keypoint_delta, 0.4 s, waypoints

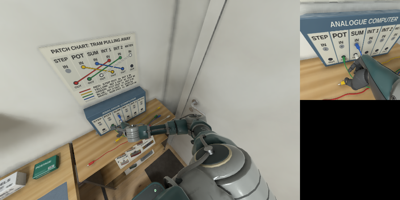R -215 649 320, -57 82 -12, -9 8 99, 9, tips 15 29 125, 15 64 126, 7 44 75, -10 40 66, -21 39 59. Base. Camera 736, 0 71 70, 100 0 0

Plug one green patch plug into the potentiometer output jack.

R495476489479493546507499551t500500500i500500500m500501501l500500500 B500500500
